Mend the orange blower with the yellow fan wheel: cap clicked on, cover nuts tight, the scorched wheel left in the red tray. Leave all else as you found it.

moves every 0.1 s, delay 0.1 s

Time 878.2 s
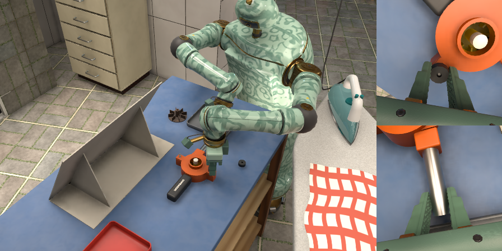C541 R522724484471583452415500552024e494671567 L522715442500600499519501598023e591673461

L501500501500556499500
L501500501500557499500
L501500501500557499500
L501500501500557499500
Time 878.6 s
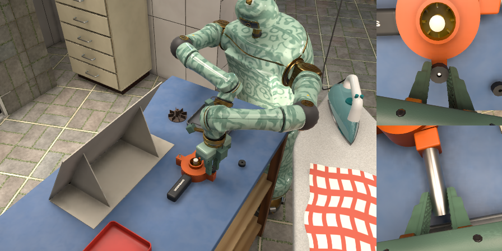C541 R522724484471583452415500552024e494671567 L522715442500600499590501543023e592671461

L501500501499556499500
L501500501499557499500
L501500501500556499500
L500500501500556498500
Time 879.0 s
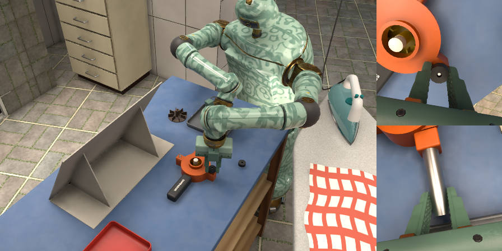C541 R522724484471583452415500552024e494671567 L522715442499600499596500472023e592668462

L500500501499556499500
L501500501499557499500
L501500501499557499500
L501500501499556499500
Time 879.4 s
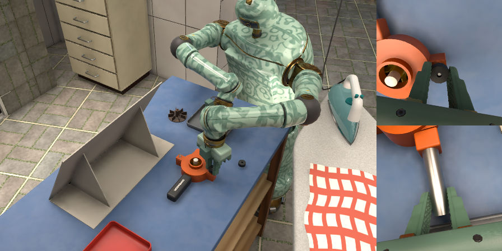C541 R522724484471583452415500552024e494671567 L522715442499600499535499406023e592666462

L500501501500556499500
L500501501500557499500
L500501501499557499500
L501501501499556499500
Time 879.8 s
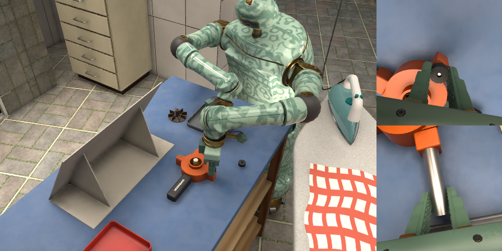C541 R523724484471583452415500552024e494671567 L522715442500600499463499407023e592664463

L501501501500556499500
L501501501500556499500
L500501501500553499510
L500501501500534499500
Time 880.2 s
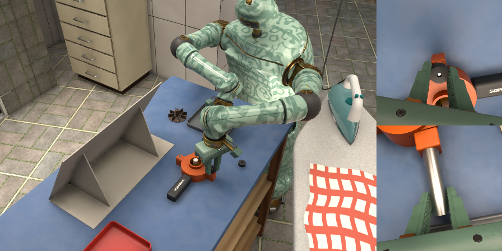C541 R523724484471583452415500552024e494671567 L522715442500600499408499462033e592663463

hold
L501498501500502500500
L501498501500496500500
L500499500500478500500
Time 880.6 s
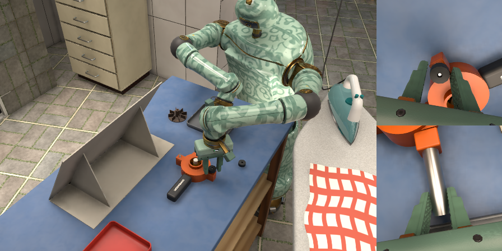C541 R523724484471583452415500552024e494671567 L522715442500600499404500471033e592663464

L500500500499458500500
L500500501499448500500
L501499501500445501500
L500499500500445501500
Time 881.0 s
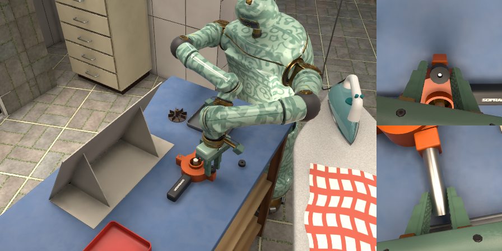C541 R523724484471583452415500552024e494671567 L522715442500600498445499416033e592664463

L501499500500446500500
R500499500 L500499500499446500500
L500499500499446501500
L500500500499446501500
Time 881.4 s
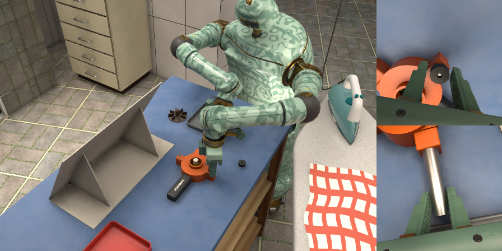C541 R523724484471583452415500552024e494671567 L522715442500600498531498405033e592665463

L501500501500446501500
L501499501500446500500
L501499500500446500500
L500499500500446500500
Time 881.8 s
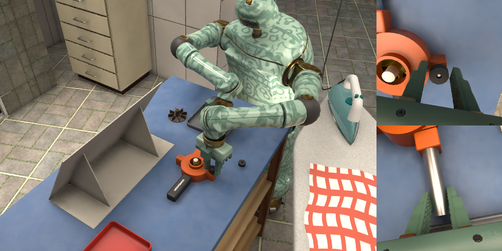C541 R523724484470583452415500552024e494671567 L522715442500600498585499447033e592667462

L500500501499446501500
L500500501499446501500
L501499500500446500500
L501499500500446500500
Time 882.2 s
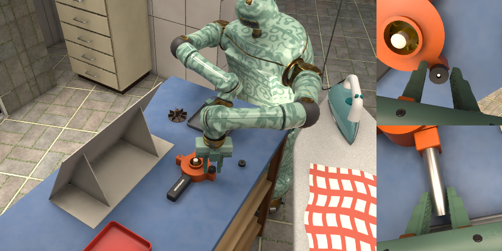C541 R523724484470583452415500552024e494671567 L522715442501600498594500533033e592669462

L500499501500446500500
L500499501500446501500
L500499501500446501500
L501500500499445500500
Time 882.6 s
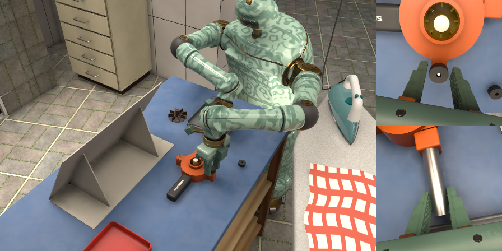C541 R523724484470583452415500552024e494671567 L522715442500600499551501586033e591672461

L500499500499445500500
L500499501500446501500
L501499501500450501500
L501500501500468500500
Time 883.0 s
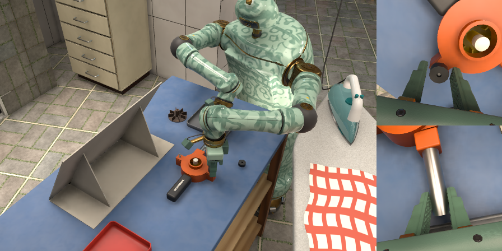C541 R522724484470583452415500552024e494671567 L522715442500600498476502597033e591674461

L500500501500488500500
hold
L501499500500500500467
hold
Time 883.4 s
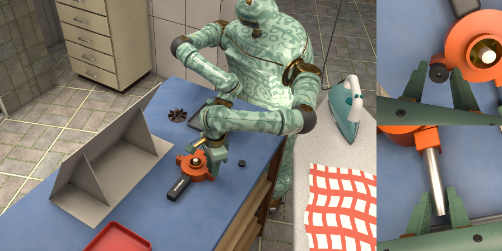C541 R523724484470583452415500552024e494671567 L522716442501600498465502594024e591675461

hold
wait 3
L500499501500524500500
L500499501500547500500
L500499501500555499500
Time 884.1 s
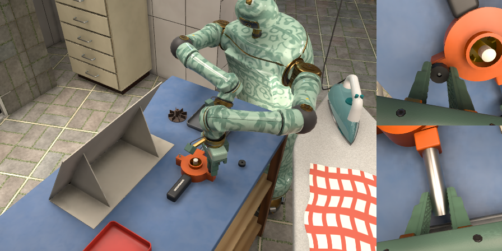C541 R523724484470583452415500552024e494671567 L522716442500600498488502599024e591674461

L501499501500556499500
L501499501500557499500
L501499501501557499500
L501499502501556499500
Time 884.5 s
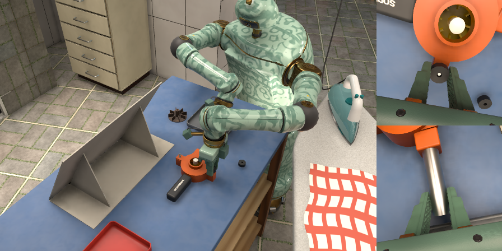C541 R522724484470583452415500552024e494671567 L522716442500600498564502576024e592671461

L501499502500556499500
L501499502500556499500
L501500502500557499500
L501500501500556499500
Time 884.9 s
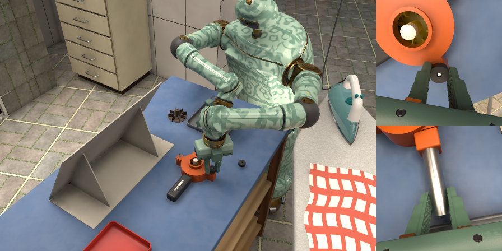C541 R522724484471583452415500552024e494671567 L522716442500600498600500505023e592668462

L501500501500556499500
L501500501500557499500
L501500501500557499500
L501500501500557498500
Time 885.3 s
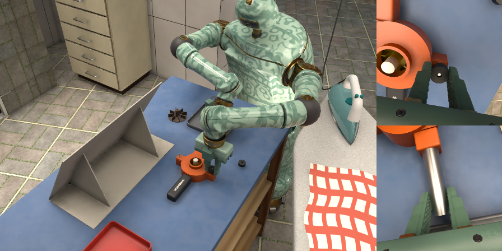C541 R523724484471583452415500552024e494671567 L522716442499600498571499429023e592666462

L501500501500556498500
L501500501500556499500
L501500501500556499500
L501500501500556499500
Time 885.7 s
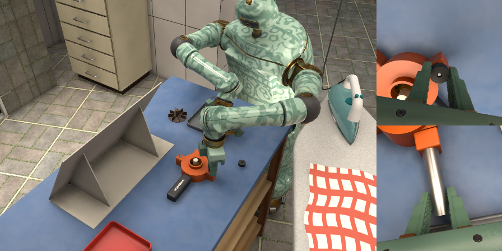C541 R523724484471583452415500552024e494671567 L522716442500600498496498400023e592664463

L501500501500557499500
L501500501500557499500
L501500501500557499500
L501500501500556499500
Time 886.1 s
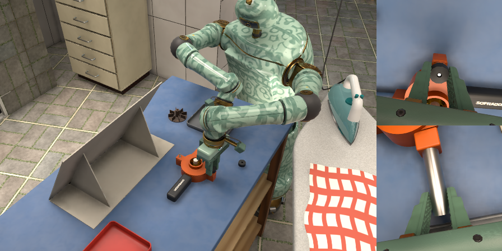C541 R523724484471583452415500552024e494671567 L522716442499600498417499444023e592663463

L501500501500552499510
L501500501500533499500
L501500501500513499500
hold
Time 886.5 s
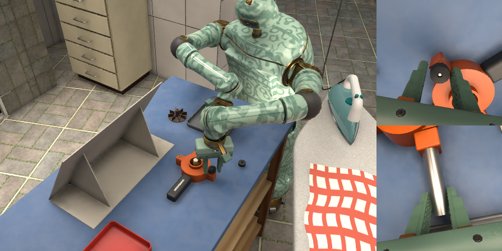C541 R523724484471583452415500552024e494671567 L522716442500600498400500491033e592662464

L500499500500496499500
L500499500500477500500
L500499501499458500500
L501499501499448500500
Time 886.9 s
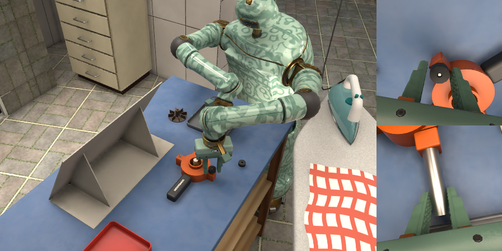C541 R523724484471583452415500552024e494671567 L522716442500600498408500461033e592663464

L500499501500446501500
L501499500500445501500
L501499500499445501500
L500499501499446500500
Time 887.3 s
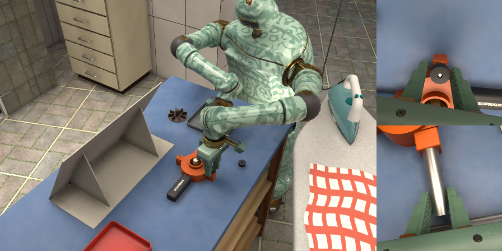C541 R523724484471583452415500552024e494671567 L522716442500600498455499411033e592664463

L500500500500446500500
L500499500500446501500
L501499500499446501500
L501499501499446501500
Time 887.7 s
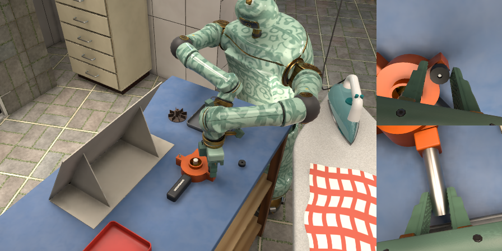C541 R523724484471583452415500552024e494671567 L522716442500600498532498405033e592666463

L501500501500446500500
L500499501500446500500
L500499500499446501500
L500499501499446501500
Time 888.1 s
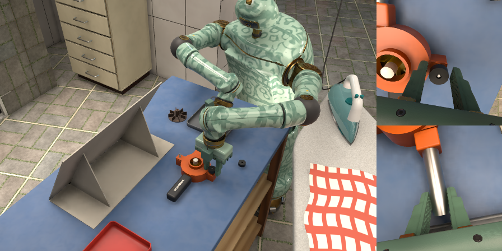C541 R523724484471583452415500552024e494671567 L522716442500600498590499456033e592667462

L501499500500446500500
L500499500500446500500
L500499501500445501500
L501499501500446501500
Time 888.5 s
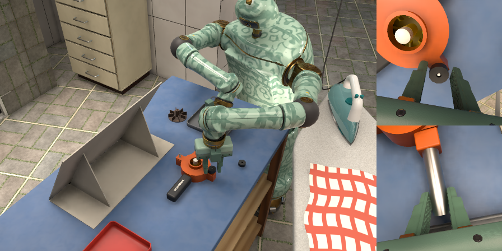C541 R523724484471583452415500552024e494671567 L522716442501600498594500534033e592670462

L501499501500446501500
L500499500499446500500
L500500501500446500500
L500499501500446501500
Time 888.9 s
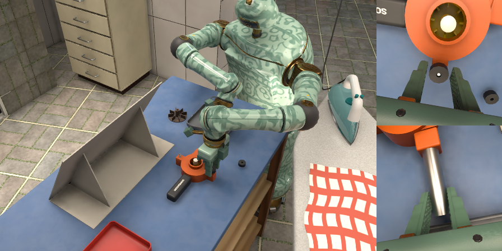C541 R523724484471583452415500552024e494671567 L522716442501600498542502591033e591672461

L501499501500449501500
L501499500500467500500
hold
hold
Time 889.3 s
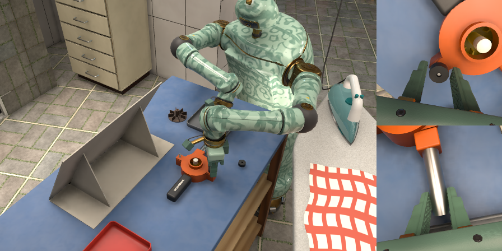C541 R523724484471583452415500552024e494671567 L522716442501600498484502599033e591674461

L500500501500500500467
hold
hold
hold
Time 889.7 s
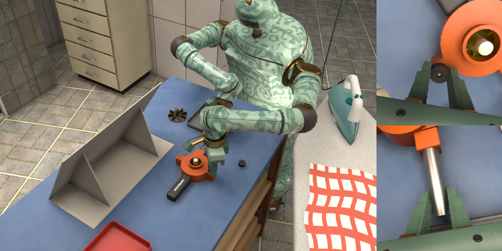C541 R523724484471583452415500552024e494671567 L522716442501600499484502599023e591674461

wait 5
L500499501
hold
hold
L500500501500523500500
L500500501500545500500
L500500501500554500500
